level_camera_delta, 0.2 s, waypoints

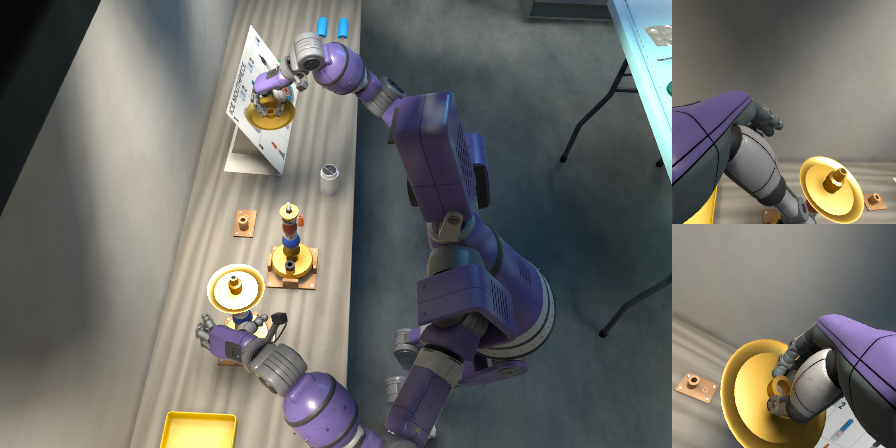R -152 1131 1197, 0 100 0, -99 0 15, 19, tips 15 29 124, 24 63 125, 6 64 125, -10 43 56. L -186 1119 579, -3 64 77, 100 0 4, 96, tips 15 12 123, 21 -106 124, 4 -106 125, -13 -107 122. Base. Camera 1522, 1 81 59, 100 -2 0

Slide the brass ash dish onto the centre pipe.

R500500500500500500485t502519494i498492498m500489496r500500500 L500500500 B487533499
